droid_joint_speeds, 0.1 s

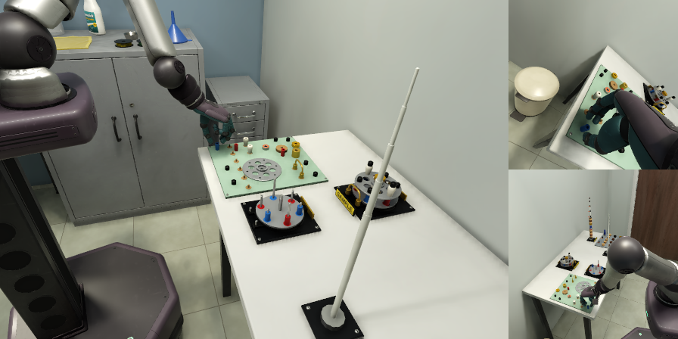R joints -38 52 -42 131 154 33 -123, 454 -15 38, 0 0 -100, 98 -21 0, 21, tips 15 29 125, 24 65 126, 7 64 125, -10 40 66, -21 39 60. Torso joints 662. Base. Camera 151 -760 486, 42 71 -57, 87 -48 4

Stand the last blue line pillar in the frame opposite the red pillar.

[-0.10, 0.14, -0.09, -0.03, -0.06, 0.07, 0.18, 0.78, 0.000, 0.000, 0.000, 0.000, 0.000, 0.000, 0.000, 0.000, 0.000, 0.000, 0.000, 0.000, 0.000, 0.000, 0.000, -0.001, 0.000, 0.000, 0.00]
